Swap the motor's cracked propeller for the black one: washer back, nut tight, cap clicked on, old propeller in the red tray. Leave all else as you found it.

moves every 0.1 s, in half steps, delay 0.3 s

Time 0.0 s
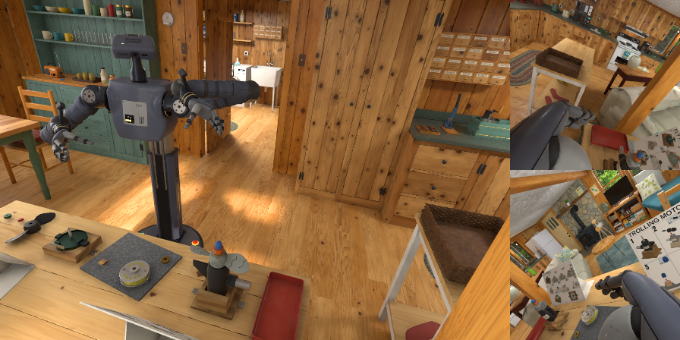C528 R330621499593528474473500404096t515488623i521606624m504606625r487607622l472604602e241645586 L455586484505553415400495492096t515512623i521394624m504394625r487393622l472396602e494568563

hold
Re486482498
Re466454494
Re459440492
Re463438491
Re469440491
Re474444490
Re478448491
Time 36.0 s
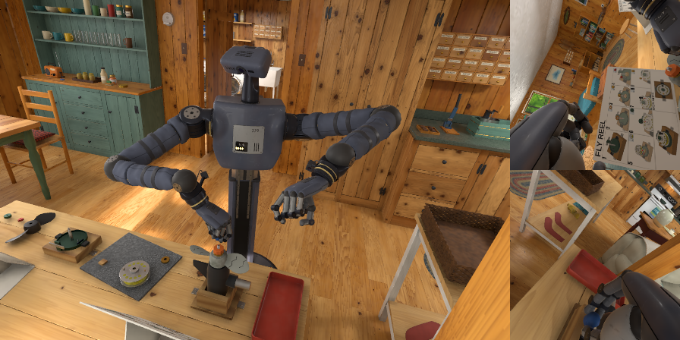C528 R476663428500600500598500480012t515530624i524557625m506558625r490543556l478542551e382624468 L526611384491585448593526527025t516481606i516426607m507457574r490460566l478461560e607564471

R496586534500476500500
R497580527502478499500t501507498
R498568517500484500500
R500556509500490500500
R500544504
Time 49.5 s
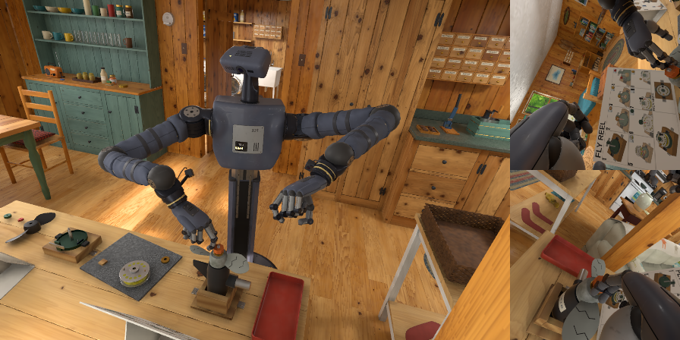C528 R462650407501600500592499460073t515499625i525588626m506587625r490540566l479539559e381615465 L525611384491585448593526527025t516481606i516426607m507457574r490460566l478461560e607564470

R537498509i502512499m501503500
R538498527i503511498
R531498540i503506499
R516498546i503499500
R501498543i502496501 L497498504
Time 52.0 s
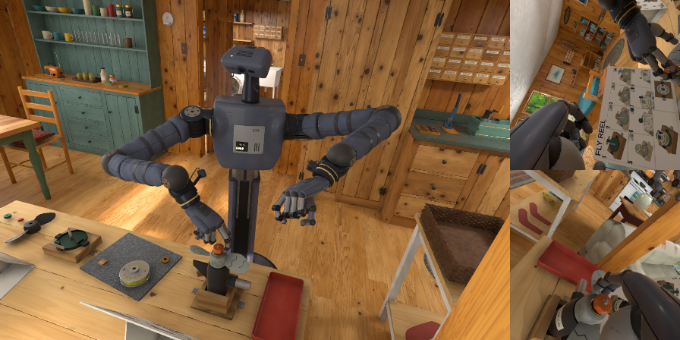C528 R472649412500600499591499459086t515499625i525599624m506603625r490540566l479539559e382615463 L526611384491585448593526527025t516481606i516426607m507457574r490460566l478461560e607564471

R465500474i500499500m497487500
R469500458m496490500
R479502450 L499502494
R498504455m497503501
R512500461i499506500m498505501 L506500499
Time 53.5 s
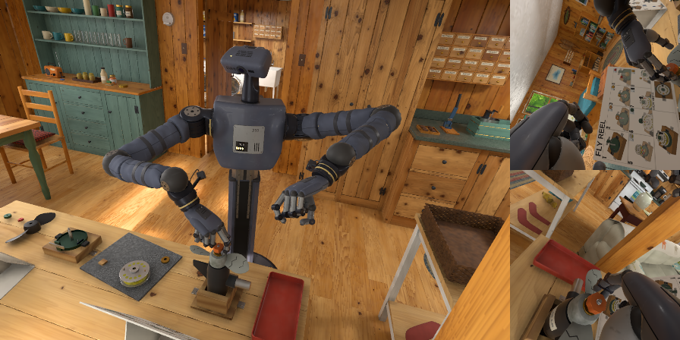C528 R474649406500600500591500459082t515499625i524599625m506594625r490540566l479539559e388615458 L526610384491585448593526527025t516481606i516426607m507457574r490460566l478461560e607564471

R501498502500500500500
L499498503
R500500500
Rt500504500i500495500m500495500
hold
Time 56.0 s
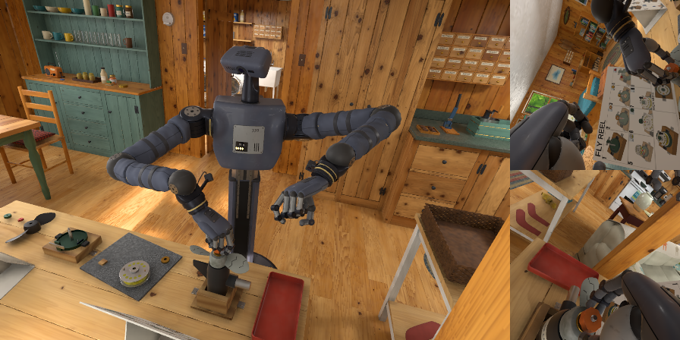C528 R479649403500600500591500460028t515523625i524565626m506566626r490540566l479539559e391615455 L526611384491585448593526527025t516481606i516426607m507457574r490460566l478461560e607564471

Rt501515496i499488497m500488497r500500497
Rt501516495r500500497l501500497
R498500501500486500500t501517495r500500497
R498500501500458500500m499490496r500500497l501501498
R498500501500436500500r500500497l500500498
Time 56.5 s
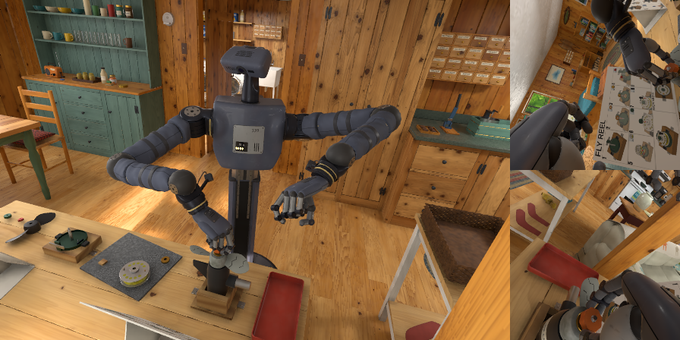C528 R479649403500600500591500460025t515525625i524564625m507565626r490540564l479539558e391615455 L526611384491585448593526527025t516481606i516426607m507457574r490460566l478461560e607564471

R497500499500430500500r500500497l500500498
R497500499500428500500
R497498499500428500500r500501497l500501498e549488468
R497498499500438500500
R497498499500460500500
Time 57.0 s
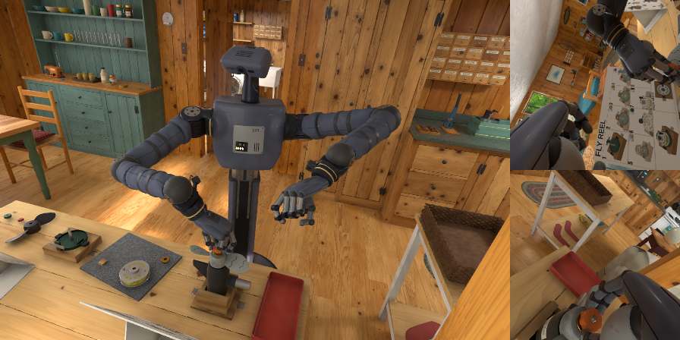C528 R479649403500600500600500506024t515525624i524564625m506565626r490540560l479540554e399616450 L526611384491585448593526527025t516481606i516426607m507457574r490460566l478461560e607564471

R497496499500472500500r500501499l500501499
R497490499501470502500
R497484499499466503500
R499474498498466501500r500501499l500500499
R499468498500470500500
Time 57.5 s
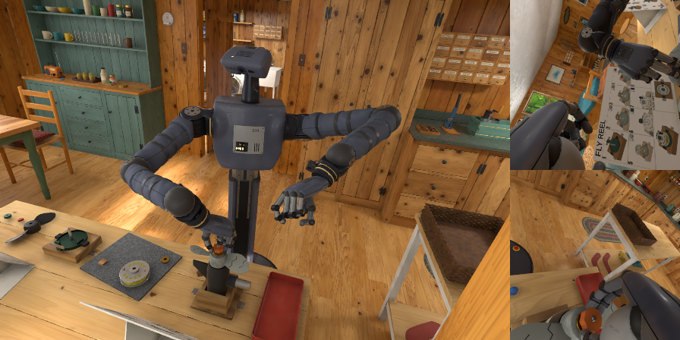C528 R478648404501600500587499549024t515525624i524564625m506565626r490541557l478541552e409613445 L526611384491585448593526527025t516481606i516426607m507457574r490460566l478461560e607564471

R498472501500476500500
R500482500500486500500
R502492499500494500500 L500500500
hold
hold
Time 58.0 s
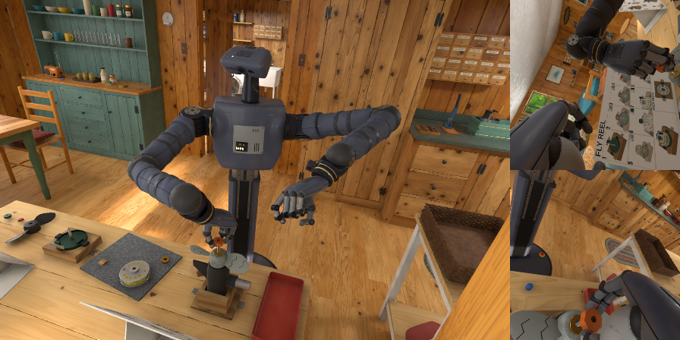C528 R478642404501600500570499571024t515525624i524564625m506565626r490542556l478541551e415609442 L526611384491585448593526527025t516481606i516426607m507457574r490460566l478461560e607564471

L501500502
L501500502
L511498503500498500500
L528492505501494497500
L548486512502490495500
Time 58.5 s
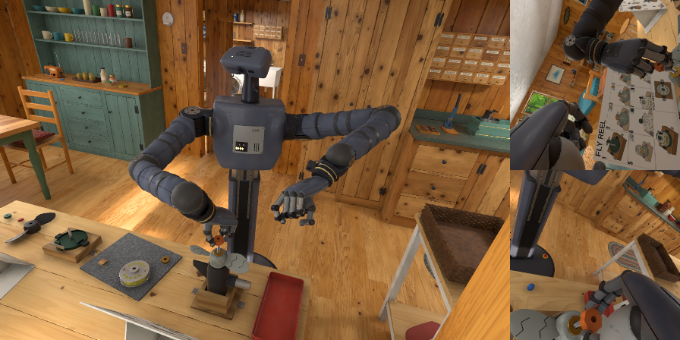C528 R478641403501600500569499572024t515525624i524564625m506565626r490542556l478541551e416608442 L526611384491585448593526527025t516481606i516426607m507457574r490460566l478461560e607564471

R501498502 L567482517502486492500e528486542
R499498503 L583478525504480491500e535486554
L595474531504474491500e539488565
L607474539505470493500
L611476548504466495500
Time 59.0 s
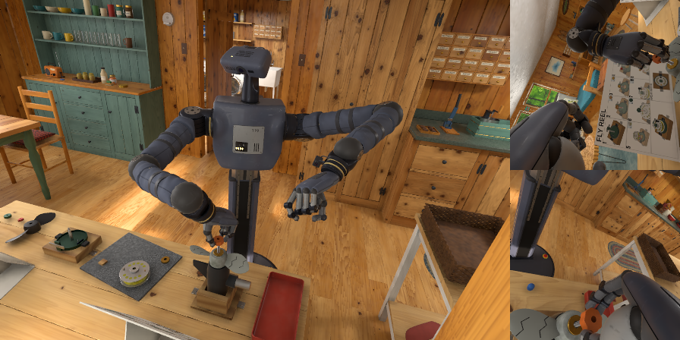C528 R478641403501600500569499572024t515525624i524564625m506565626r490542556l478541551e416608442 L539608387500586449591522536025t516481606i516426607m507457574r490460566l478461560e613561481

L612478552503464498500
L607482557503460501500
L597488558502458503500
L582494557500460509500e533548575
L567498554498460513500e527556565
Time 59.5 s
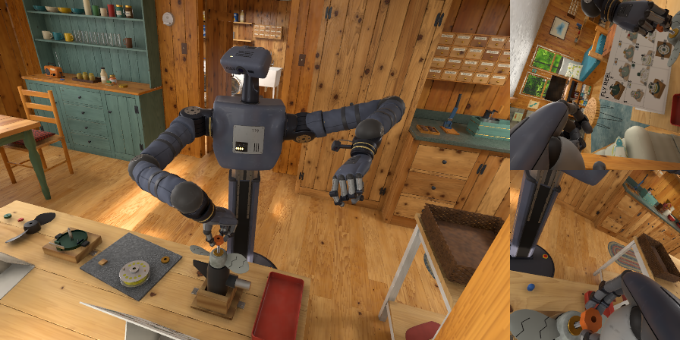C528 R478641403501600500569499572024t515525624i524564625m506565626r490542556l478541551e416609442 L569601400518587455576517563025t516481606i516426607m507457574r490460566l478461560e626564504

L550498548494462515500e522566552
L536500540493466516500e515564540
L523502533493472516500e509560529
L512500525493476516500
L504498519493480516500
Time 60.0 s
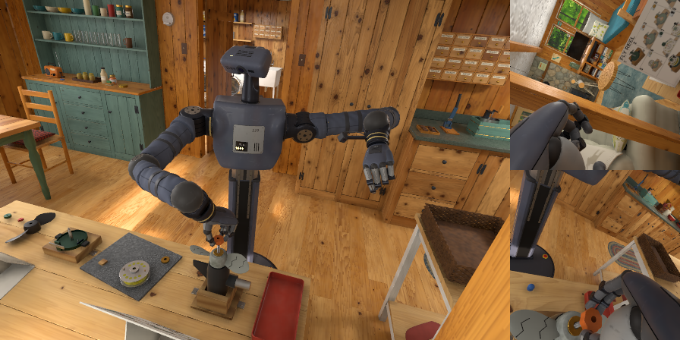C528 R478641404501600500569499572024t515525624i524564625m506565626r490542556l478541551e416608442 L589600415523588459546527585025t516481606i516426607m507457574r490460566l478461560e633581521

L499498514492484514500
L497498511492488511500
L497498506495492507500e498522497
R500500500 L499498503
L500498500500498500500
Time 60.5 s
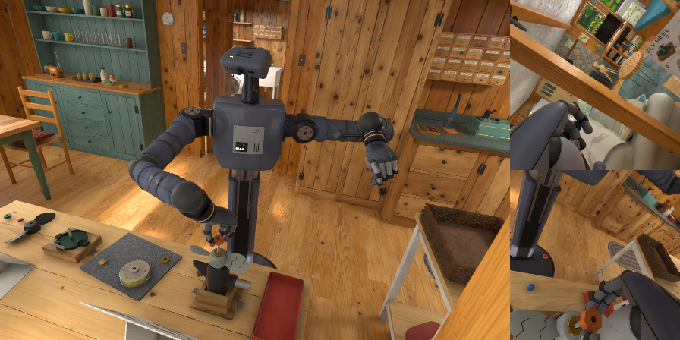C528 R478641403501600500569499572024t515525624i524564625m506565626r490542556l478541551e416609442 L590600420518588456523540589025t516481606i516426607m507457574r490460566l478461560e634596523

L500500500
L498500501500500500500
hold
hold
Le499510494
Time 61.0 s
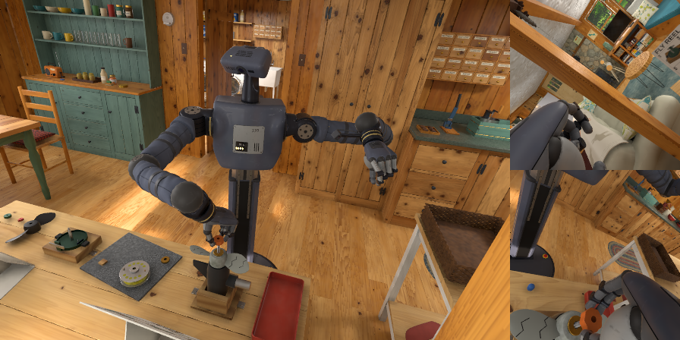C528 R478641403501600500569499572024t515525624i524564625m506565626r490542556l478541551e416608442 L590600421517588456520541589025t516481606i516426607m507457574r490460566l478461560e634597523

Le498522488
Le496536481
Le495544478
Le491552471
L500500500e487560464
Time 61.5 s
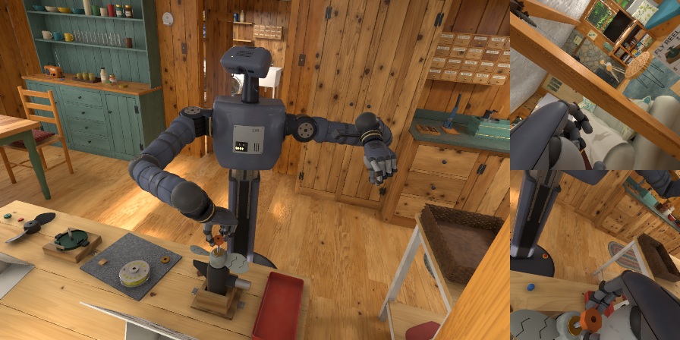C528 R478641403501600500569500572024t515525624i524564625m506565626r490542556l478541551e416609442 L590600421517588455520541589025t516481606i516426607m507457574r490460566l478461560e633602520

Le481562458
Le479556462
hold
hold
hold
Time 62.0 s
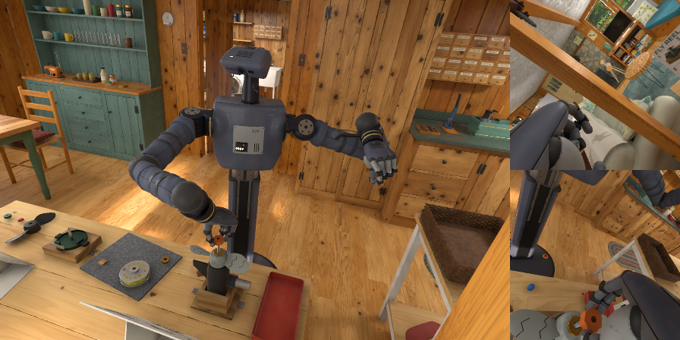C528 R478641403500600500569500572024t515525624i524564625m506565626r490542556l478541551e416608442 L590600421517588455520541589025t516481606i516426607m507457574r490460566l478461560e629617511

hold
Le497506495
hold
hold
R495490507500506500500 L487502489501502502500t500496500i500504500
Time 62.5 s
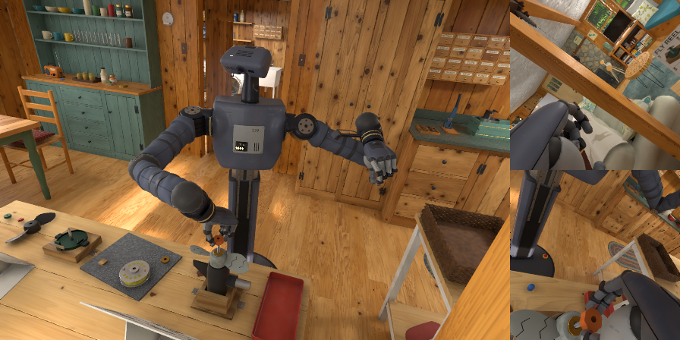C528 R478641403501600500569500572024t515525624i524564625m506565626r490542556l478541551e416608442 L590600421517588455520541589025t516481606i516426607m507457574r490460566l478461560e628618510

R488482516500514500500 L471506477504506503500
R476488532500524500500 L447512467507510501500
R467500544500530500500e421508535 L424518462508512502500t500501500i500501500
R460520552500534500500e413520549 L410520461509514504500t500498499i501505498m500500499r500500499l500500499
R460538555502536499500e415526557 L405522466511514503500t500499500i500501500m499500500r499500500
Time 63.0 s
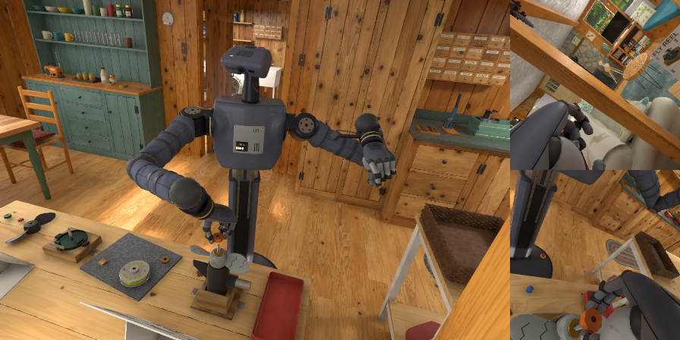C528 R477639406500600500575500567024t515525624i524564625m506565626r490542556l478541551e409609444 L586601418515589457522539589020t516478606i517429608m507457574r490460566l478461560e627617503

R464548554502536499500e421528563 L405524473511514503500t501496499i501505499m500500499r500500499
R467556551502536499500e429526565 L405526478511514503500t501500501i500498501m500500501r500500501l501500500
R469560547500536500500 L406528479511514503500
R472562543500536500500 L406528479510514501500t500501501i499497501
R472566541502536499500 L404528480510516501500
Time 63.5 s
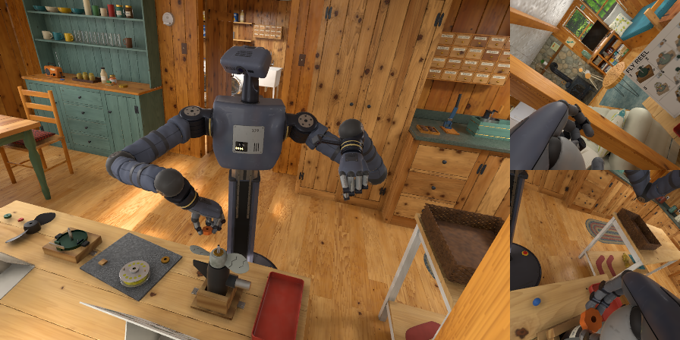C528 R467648420500600500592500538024t515525624i524564625m506565626r490542556l478541551e386615460 L560608408507593465533531589015t517475605i518433607m506457574r490460566l478460559e614622479

R475568537500536500500 L403530483512514500500r500500499
R477570533500536500500 L403532483512514500500
R480572530499536498500 L404532485510514501500
R482574526499536498500 L405532486510514501500
R485576522500534500500 L406534488512514500500
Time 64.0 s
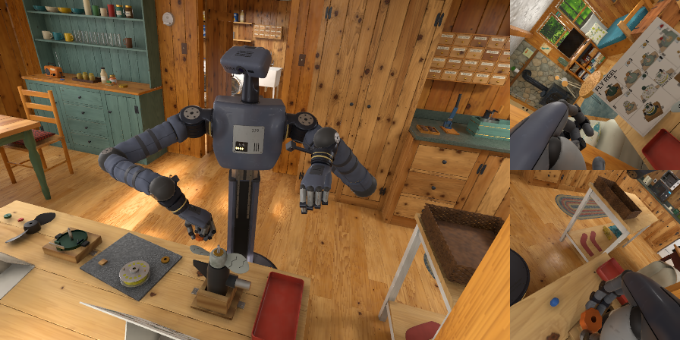C528 R459666431500600500600500504024t515525624i524564625m506565626r490542556l478541551e372619478 L533616403502597475545521587017t517476607i517430608m506457575r490460566l479460559e597625463

R487576518500534500500 L405536489512514500500
R492574514500532500500 L406538491512514500500
R495566507500526500500t503517496m500491497r499501499 L408542494512516500500
R497558504498518501500 L409544498509516500500
R499548503498510501500 L415548504509514500500
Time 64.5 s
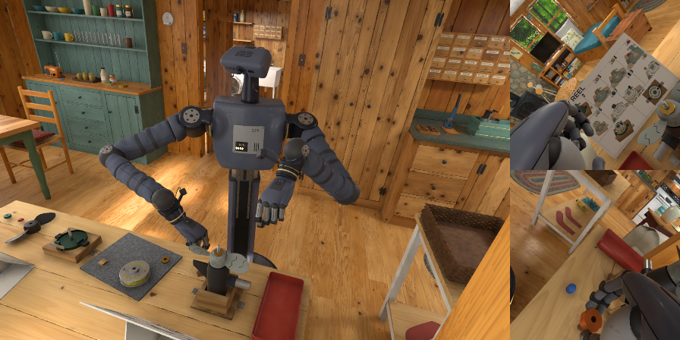C528 R455687437500600500596500470024t515525624i524564625m506565626r490542556l478541551e368623488 L507626399500599486556511582017t517476607i517430608m506457575r490460566l479461559e578627454

R500536500 L423550509509512500500
R500524500 L441554513509510500500
R500514500 L459554516506510499500
L478554514504506500500
L491552509503502501500
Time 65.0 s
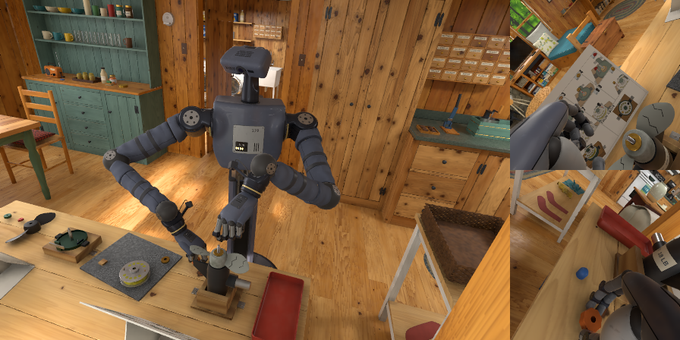C528 R454701438500600500591500459024t516525624i524564625m506564626r490543556l478541551e370628490 L483639400500600497567503574017t517476607i517430608m506457575r490460566l479461559e562631451

Rt500517496 L500546504
L501540502
L500528500
L500516500
L500506500
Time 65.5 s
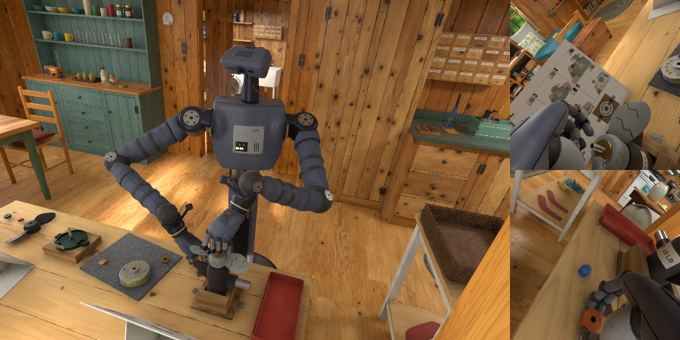C528 R454702438500600500591500459024t516524624i524564625m506564626r490543556l478541551e370629490 L479653403500600500570500572017t517476607i517430608m506457575r490460566l479461559e561637455

hold
hold
Rt501509498i499496499m500496499 Lt500495500i500504501
Rt500501500i500499500m500499500
Rt500499500i500502500m500502500 Li500505500
Rt500498500i500503500m500503500 Lt500500499i500501499m500500499
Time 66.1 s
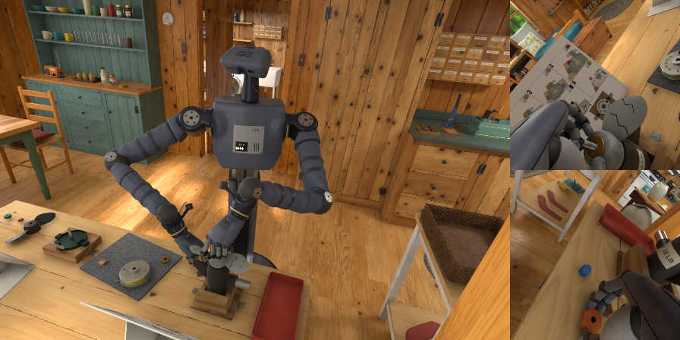C528 R454702438500600500591500459025t515524624i524564625m506564626r490543556l478541551e370629490 L479656403500600500570500572017t517476606i517431607m506457575r490460566l479461559e561638456

Rt500497500i500504500m500504500 Lt500498498i500503498m500500498r500500498l500500499
Rt500493500i500509500m500511500r500499502l500499501 Lm500500497r500500497l500500497
Rt500489500i500513500m500517499r501497503l501497503 Lt500496499m500500497r500500497
Rt500492500i500511500m500517499r500498506l501498505 Li500504500m500500497r500500497l500500498
Rt500497500m500508499r500499504 Lm500500497r500500497l500500498
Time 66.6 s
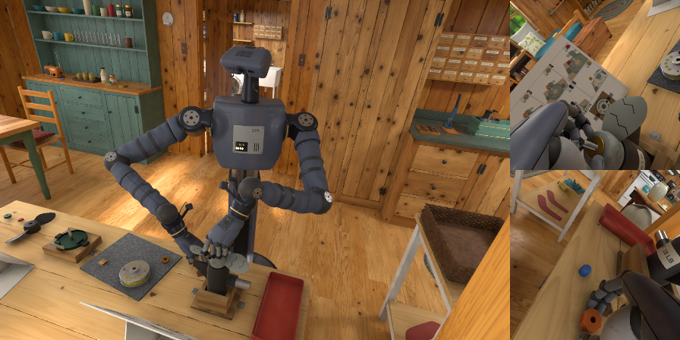C528 R454702438500600500591500459032t515521625i524568626m506568626r490543556l478541551e370629490 L479656403500600500570500572014t517474606i517433607m506457573r490460565l479460559e561638456

Rt500501500m500499500 Lm500500497r500499498
Rr500500502l500501503
Rm500497501r500500502 Lm500500497r500499499l500499499
Rm500498500r500500502l500500502
Rm500499500r500500502l500500501 L502504499
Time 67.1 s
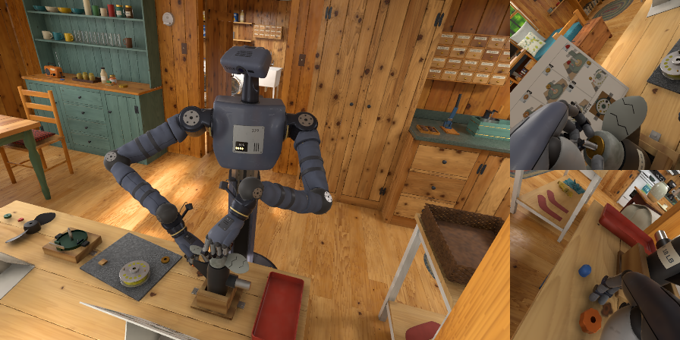C528 R454702438500600500591500459054t515513625i524580626m506583625r490540561l478539556e370629490 L479656403500600500570500572014t517473606i517433607m506456569r490460561l479460555e561638456

R500498500r500500502l501500501 L502502499
R500494500r500500502l501500501 L502500499
R500488500 L502494499
R502480499 L502488499
R502474499e494482494 L500484500t501495499i501505499r500499499
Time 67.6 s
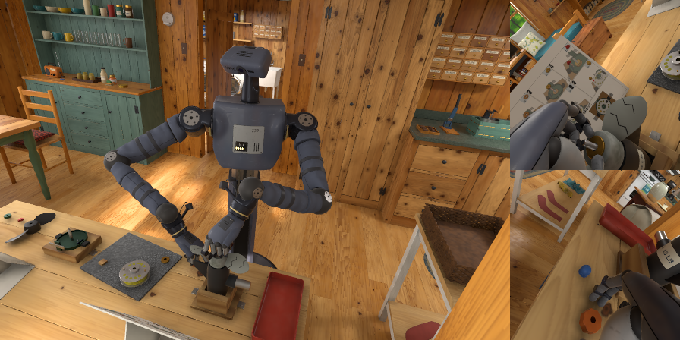C528 R454701438500600500591500459052t515513625i524580626m506581625r490540565l479540559e370628490 L479656403500600500570500572014t517473606i517433607m506456566r490459560l478459554e561638455

R500470500e493480495 L500480500
R498468501 L500474500i501505498m500499498r499499498l500499498
R500468500 L500468500t500496498i500504498
R500470500 L500466500t500497498i500503498m500499500l501500500
R500472500 L500466500t500497499m500500502r500501501
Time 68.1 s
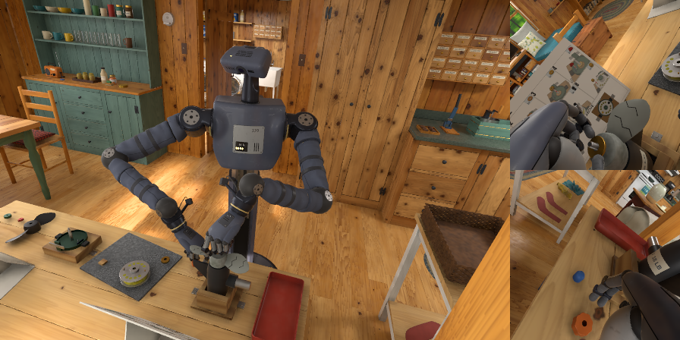C528 R454694438500600500591500459052t515513625i524580626m506581625r490540566l479539559e368625490 L479651403500600500570500572014t517473607i517434608m506456566r490458559l478459554e561636454

R501476502 L500470500r500501502
R500484500 L500478500m500501502l500501501
R500492500 L500488500
hold
hold
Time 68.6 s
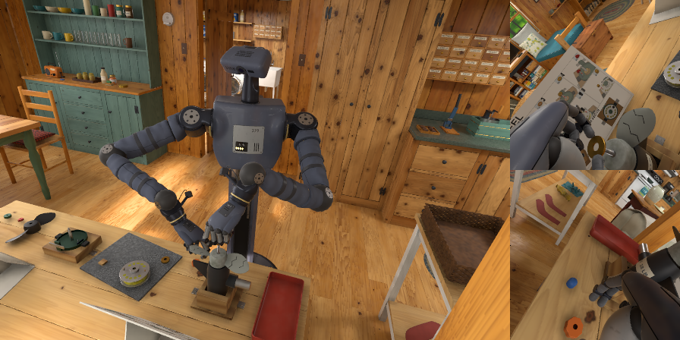C528 R454687438500600500591500459052t515513625i524580626m506581625r490540566l479539559e367622490 L479643403500600500570500572014t517473607i517434608m506456567r490459559l479459554e560632452

L501500502
hold
R502494499500496500500t500491500i500509500m500508500 L508496498497502499500
R502484499497490499500t500490500i500510500m500510500 L522488490495506498500
R503468498496482500500 L544476480487510498500
R505452497494474501500 L568466471479512496500
R507442492493468499500 L584460467476514495500
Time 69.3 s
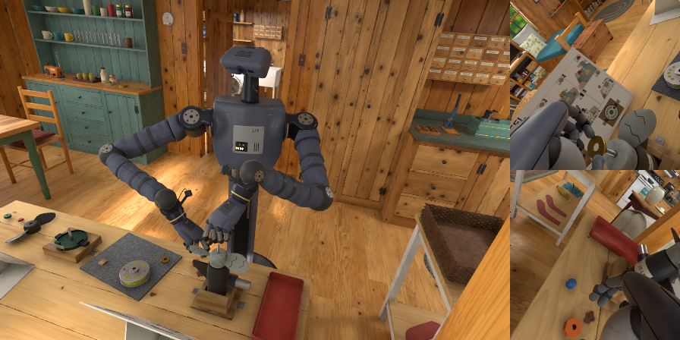C528 R454686438500600500592500461061t515509625i524585626m506585625r490540566l479539559e367621489 L480642402500600499571501571013t517473607i517434608m506456568r490459560l478460554e562631451

R509438488492464498500 L590458464477516497500
R512440484492464498500 L589456462476518498500
R513444479495466498500 L589458462476518498500
R516446475494464497500 L589458462474516499500
R518446471492464498500 L590458461474516499500
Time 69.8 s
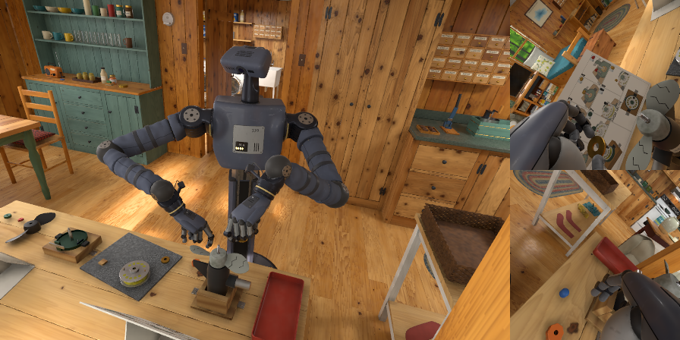C528 R456672436502600492599497489072t515503625i524590626m506590625r490540566l479539559e367617485 L501632393503598479580511560013t517473607i517434608m506456568r490459560l478460554e579627454

R522450469494466497500 L590458464475516500500
R523454467494466497500 L588460465476516502500
R523456464493464495500 L574466468479514500500
R526458460494464494500 L555476476484510500500t501496499i501504499m500500499
R527464458494466494500 L532486487491506500500r500499499
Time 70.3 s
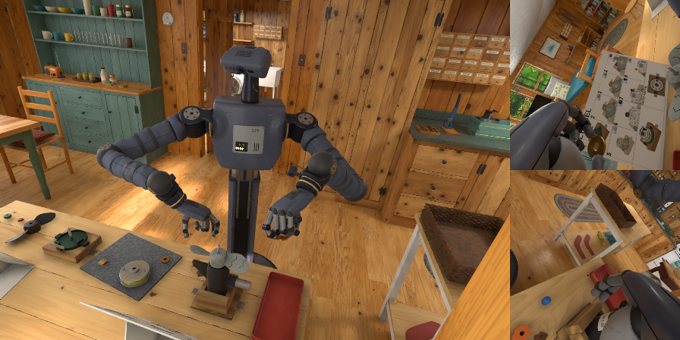C528 R461657428509599487597495523072t515503625i524590626m506590625r490540566l479539559e375618473 L525619382498589455588523542013t517473607i517434608m506456568r490459560l478460554e595624461

R527468455494466494500 L511496496l501499499
R529470454494464494500e556486444
R531476453494464494500
R530486451494466494500 L500500500
R530498451496468493500
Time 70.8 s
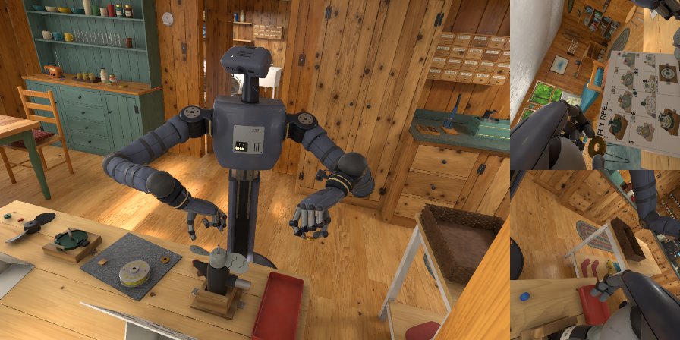C528 R469646416519597486583491555072t515503625i524590626m506590625r490540566l479539559e389617458 L536615377495585447591527533013t518473607i518434608m506456567r490458559l479459554e598623463

R525516463497472495500
R517536477496480497500
R508548489497490499500
R501552497
R498544501
